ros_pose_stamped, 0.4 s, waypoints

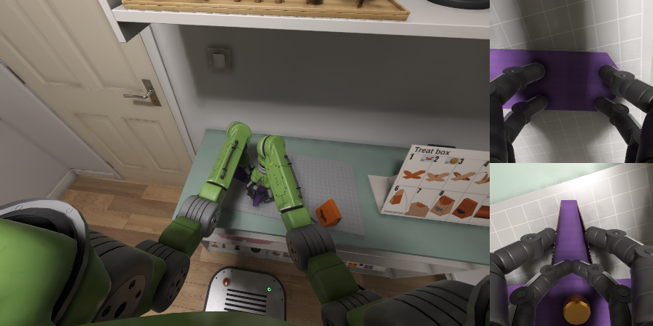R 446 1 836, -24 8 -97, 31 95 0, 25, tips 18 -21 145, 18 21 146, -18 5 145, -18 -5 145. L 562 100 821, 0 0 -100, 31 95 0, 51, tips 18 33 146, 18 -33 147, -18 -33 146, -18 33 147. Base. Camera 105 11 1530, 58 9 -81, 15 -99 0
right_pose: {position: {x: 0.4459, y: 0.0009, z: 0.8362}, orientation: {x: -0.157, y: -0.979, z: -0.019, w: 0.125}}
right_gripper: {position: 0.0254}
right_thumb: {thumb_x: 0.0185, thumb_y: -0.0207, thumb_z: 0.1451}
right_index: {index_x: 0.0184, index_y: 0.0206, index_z: 0.1457}
right_middle: {middle_x: -0.0184, middle_y: 0.0054, middle_z: 0.1454}
right_ring: {ring_x: -0.0184, ring_y: -0.0050, ring_z: 0.1454}
left_pose: {position: {x: 0.5623, y: 0.0997, z: 0.8209}, orientation: {x: 0.157, y: 0.988, z: -0.002, w: 0.002}}
left_gripper: {position: 0.0506}
left_thumb: {thumb_x: 0.0185, thumb_y: 0.0331, thumb_z: 0.1461}
left_index: {index_x: 0.0184, index_y: -0.0334, index_z: 0.1467}
left_middle: {middle_x: -0.0184, middle_y: -0.0333, middle_z: 0.1465}
left_ring: {ring_x: -0.0184, ring_y: 0.0325, ring_z: 0.1467}
base: {forward: 0.0000, left: 0.0000, turn_left: 0.000}

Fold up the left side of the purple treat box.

right_pose: {position: {x: 0.4441, y: 0.0016, z: 0.8359}, orientation: {x: -0.159, y: -0.987, z: -0.005, w: 0.030}}
right_gripper: {position: 0.0019}
right_thumb: {thumb_x: 0.0185, thumb_y: -0.0114, thumb_z: 0.1427}
right_index: {index_x: 0.0184, index_y: 0.0063, index_z: 0.1421}
right_middle: {middle_x: -0.0184, middle_y: -0.0112, middle_z: 0.1384}
right_ring: {ring_x: -0.0184, ring_y: 0.0110, ring_z: 0.1384}
left_pose: {position: {x: 0.5608, y: 0.0996, z: 0.8160}, orientation: {x: 0.155, y: 0.988, z: 0.000, w: 0.002}}
left_gripper: {position: 0.0518}
left_thumb: {thumb_x: 0.0184, thumb_y: 0.0333, thumb_z: 0.1461}
left_index: {index_x: 0.0184, index_y: -0.0348, index_z: 0.1475}
left_middle: {middle_x: -0.0184, middle_y: -0.0334, middle_z: 0.1465}
left_ring: {ring_x: -0.0184, ring_y: 0.0340, ring_z: 0.1475}
base: {forward: 0.0000, left: -0.0001, turn_left: 0.000}
